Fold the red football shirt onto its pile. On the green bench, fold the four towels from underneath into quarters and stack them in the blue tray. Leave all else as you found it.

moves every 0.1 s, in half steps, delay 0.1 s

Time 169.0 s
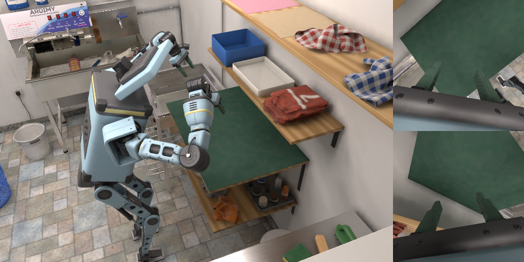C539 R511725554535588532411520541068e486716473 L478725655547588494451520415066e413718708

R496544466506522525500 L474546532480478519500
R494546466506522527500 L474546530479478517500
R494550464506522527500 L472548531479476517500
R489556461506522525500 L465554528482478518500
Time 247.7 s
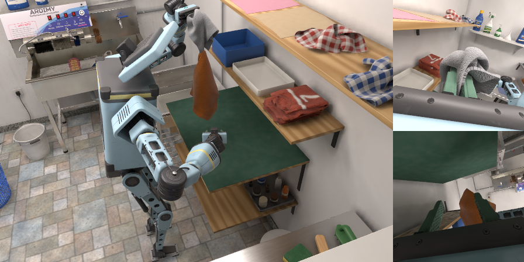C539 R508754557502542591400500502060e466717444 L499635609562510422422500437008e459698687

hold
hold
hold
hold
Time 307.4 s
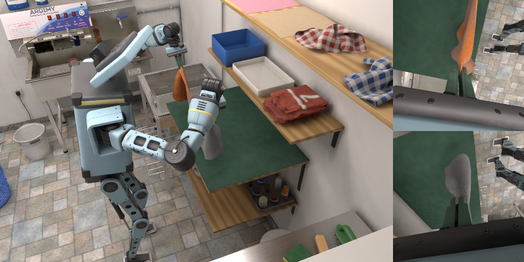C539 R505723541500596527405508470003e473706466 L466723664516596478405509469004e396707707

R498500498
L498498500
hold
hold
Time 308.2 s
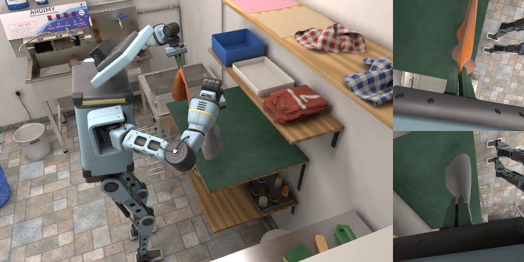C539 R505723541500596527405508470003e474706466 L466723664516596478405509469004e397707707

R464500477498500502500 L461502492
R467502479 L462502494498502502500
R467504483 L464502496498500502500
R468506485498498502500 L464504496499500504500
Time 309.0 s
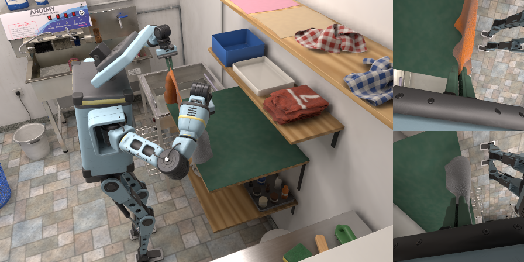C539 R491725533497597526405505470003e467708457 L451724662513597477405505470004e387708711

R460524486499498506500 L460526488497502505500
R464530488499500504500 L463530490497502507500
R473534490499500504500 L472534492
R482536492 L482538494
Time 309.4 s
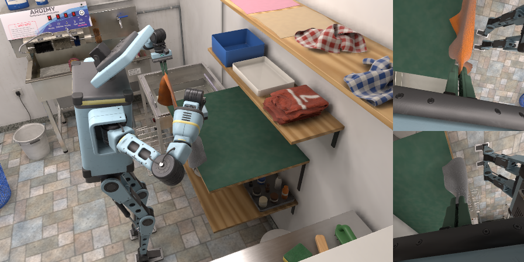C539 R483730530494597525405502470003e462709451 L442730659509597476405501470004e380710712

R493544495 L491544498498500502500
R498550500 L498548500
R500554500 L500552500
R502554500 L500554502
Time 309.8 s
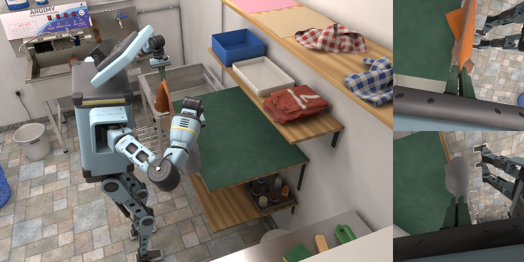C539 R480739529492597525405500470003e459712448 L440739658508597475405500470004e376712713

R504548501e493506495 L502548502e488506501
R509540504 L509540502
R524532507499500496500 L524532507503500497500
R538530512497500495500 L538530512505500497500
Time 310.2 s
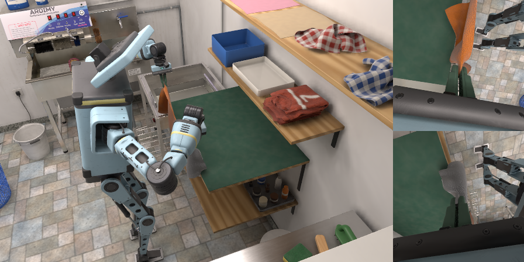C539 R481749530493597525405500470003e457714447 L440749659508597475405500470004e373714713

R549526518496500493500 L551526515505500495500
R557524518498500492500 L558524520507500494500
R560522519498500492500 L560522519507500494500
R560522519498500492500 L559522517507500494500
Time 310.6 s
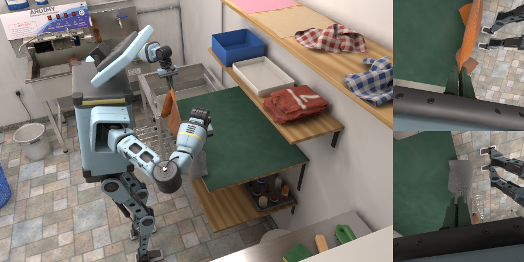C539 R492756533497597523405504470003e462717452 L450756662511597479405504469004e380718712

R555522518500500492500 L557522518506500492500
R551522515500500492500 L551522517505502493500
R546522514500500492500 L547522516503500495500
R547522516500500492500 L548520514505500495500
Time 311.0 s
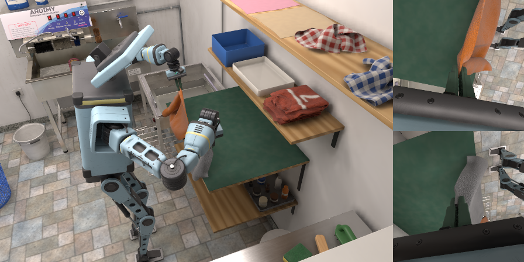C539 R504761536502597522405509470003e467720458 L463761666515597483405509470004e387721710

R549522516501498494500 L549520516505500493500
R547522516501500494500e515504523 L549520516503500493500
R547520516501500494500 L546520514503500493500
R546516514500500492500 L546518514505500493500e524502490
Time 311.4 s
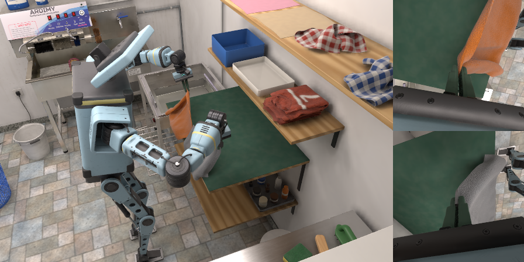C539 R514766540507597523406513470003e470722463 L473765669518597485405513470004e393723707

R544518515500500492500 L544518515505500493500
R542518515501500494500 L546516514
R542518513501500494500 L542518513503500495500
R542516513501500494500 L542518513505500493500
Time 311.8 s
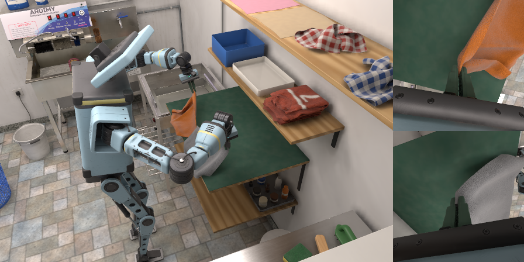C539 R524769543511597523406518470003e473724468 L483769672522597488406517470004e399724705

R540516514501500494500 L540516514
R540514514501500494500 L540514514503500495500
R538514512501500494500 L538514512503498493500
R535514511501500494500 L536514512505498493500
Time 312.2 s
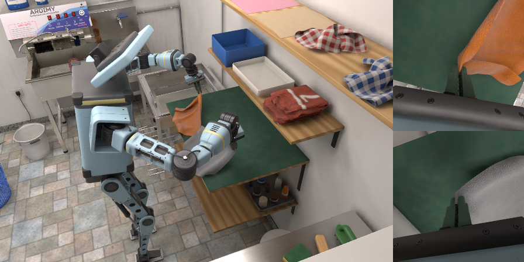C539 R533773546515596523407522470003e476726474 L492773675525596490407521471004e404726702

R533514511501500494500 L535512511
R533514511501502494500 L535512511503500495500
R533512511499500494500 L533512509503500495500
R531512509499500494500 L529512510503500495500
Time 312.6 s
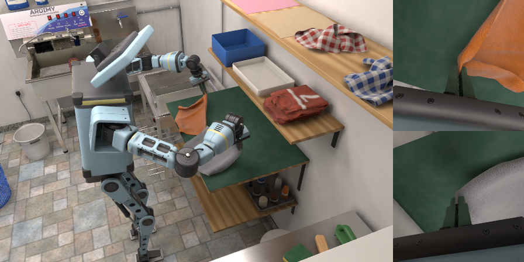C539 R540776548519596523408525471003e478727479 L499776677528596492408525471004e409728699

R529510510 L529510510503500495500
R526510508501500496500 L529510510503500495500
R526508508501500494500 L526508508503500495500
R525508509 L525508509503498495500
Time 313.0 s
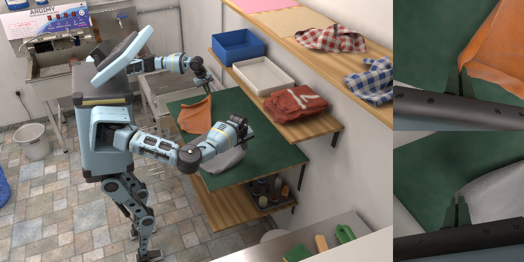C539 R546779550521595522409528470003e480728484 L505779679530595494408528471004e413729696

R522508507501502496500 L522508507503498495500
R520506506501502496500 L520508506
R513504503 L513504503502500498500
R504502501500500498500 L504500501502500498500
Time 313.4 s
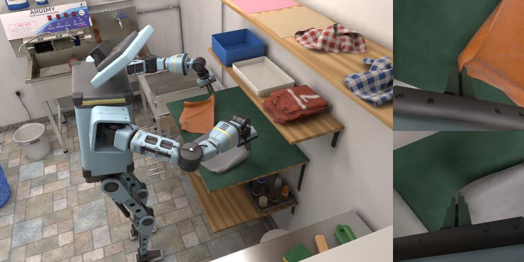C539 R551780552524594523409530471003e481729488 L510780681533594496409530471004e416729693

R500500500
hold
hold
hold
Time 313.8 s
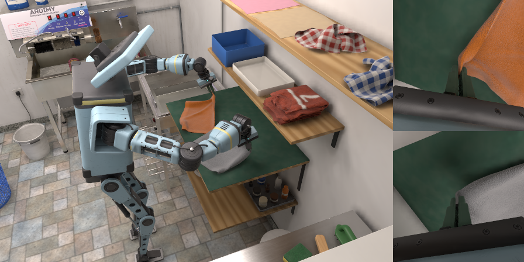C539 R552781552525594522409531471003e481729489 L511780681533594496409531471004e416729693

hold
R498500500
R496500499 L496500499 B502500500
R491500498 L491500498 B505500500
R489500496e496494484 L489500496 B507500500
R487502495 L487502495 B509500500
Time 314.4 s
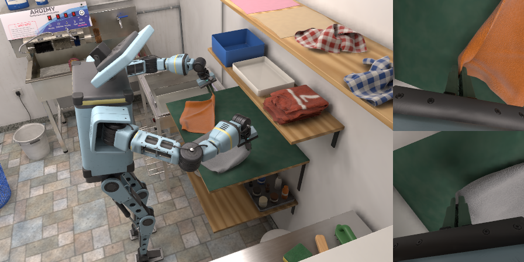C539 R552780552525594522409531471003e481729488 L510780681533594496409531471004e416730694

R480498494 L480500494 B510500500
R475500491 L476500493e481494517 B511500500
R475500491 L474500492 B513500500
R474500492 L472500492 B515500500
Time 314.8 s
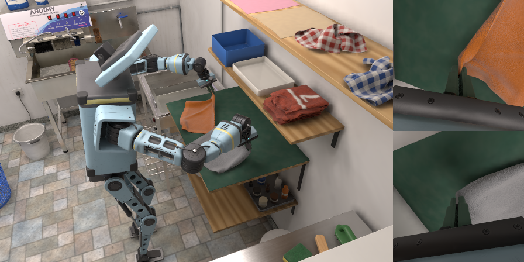C539 R551780552525594522409531471003e484729485 L510780681533594496409531471004e417729698

R472500492 L472502492 B515500500
R471502490 L471502490 B515500500
R469500489 L469498489 B516500500
R469500489 L469498491 B516500500
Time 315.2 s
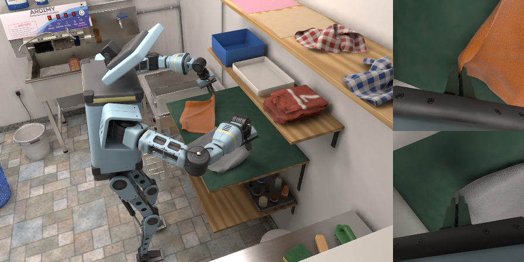C539 R551781552525594522409531471003e488729481 L510781681533594496409531471004e418729703

R471500490 L472500492 B516500500
R471500490 L472502492 B515500500
R474500492 L472500492 B514500500
R475500491 L474500492 B513500500
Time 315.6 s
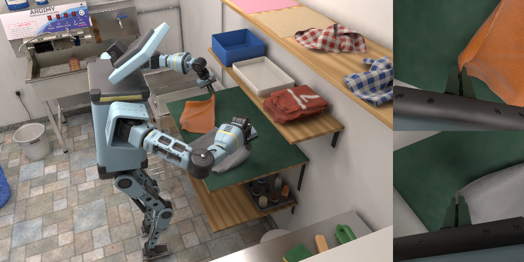C539 R551780552525594522409531471003e492729478 L510780681533594496409531471004e419729708

R478500493 L478498493 B511500500
R482500494 L482500494 B509500500
R485500495 L485500495 B508500500
R487498497 L487498497 B506500500
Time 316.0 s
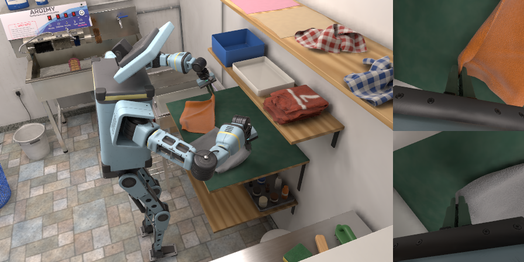C539 R551781552525594522409531471003e495729476 L510781681533594496409531471004e420729711

L493500497 B504500500
R496500499 L496500499
hold
hold
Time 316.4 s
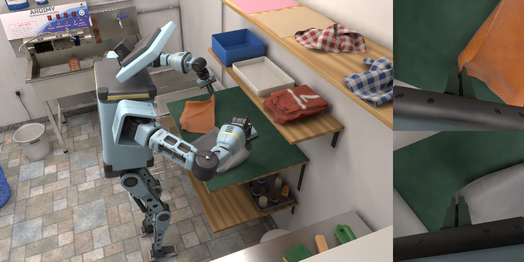C539 R551781552525594522409531471003e496729475 L510781681533594496409531471004e421729712

hold
L502500500
hold
hold
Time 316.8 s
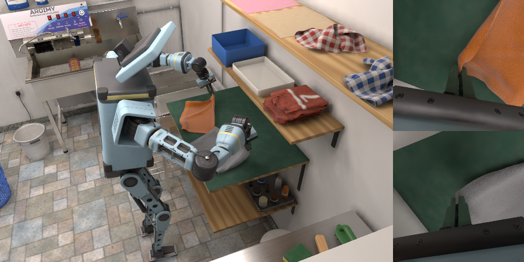C539 R551781552525594522409531471003e496729475 L510780681533594496409531471004e420729712

hold
R509504504499498496500 L506504501503502497500
R519510510498496492500 L515510501505504495500
R530518516497492488500 L525516501509508494500
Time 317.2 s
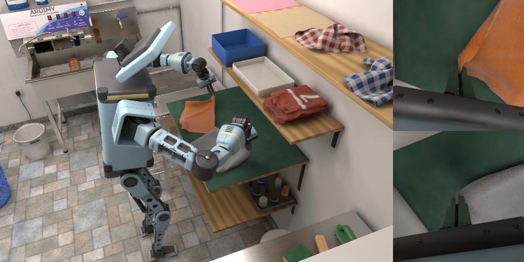C539 R552781552526594522410532470003e496729475 L511781681534594497409532473004e421729712

R539520518495490487500 L531518503512510491500
R542522521495490485500 L533520503514510489500
R542520521494490483500 L531522501512510489500
R542520521496488482500 L531520501512510489500
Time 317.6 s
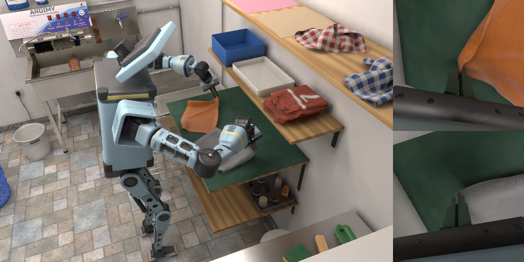C539 R560786556534592521416539463003e498732481 L517785681540592502410539482004e424732710

R542520521496488484500 L533520501514510491500
R542522521495490485500 L535520500514510491500
R542520521493490485500 L535520500512510491500
R542516523493488487500 L535518502513512493500
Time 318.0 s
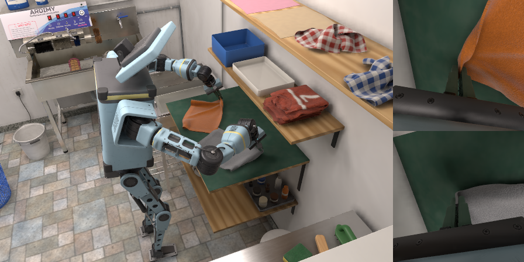C539 R570790561542588521424546455003e500734488 L525790681546589507412546493004e428734707

R543514525492488490500 L535516502513512495500
R541514526490490490500 L537516502516512496500
R541514526491490488500 L539518499516512496500
R543514525491488488500 L539516499514510497500
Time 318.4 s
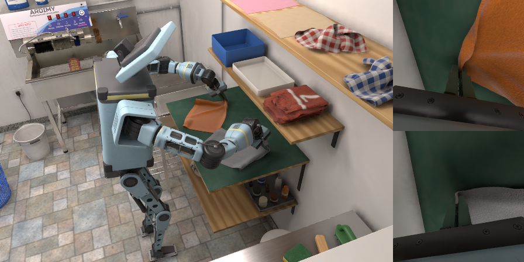C539 R578794566547586518432549445003e503736497 L532794682549586512413549505004e433736703

R540514524492488490500 L537514500514510497500
R533510521492492492500 L529512500512510497500
R524508515494494493500 L520508500510508498500
R512504508 L512502499
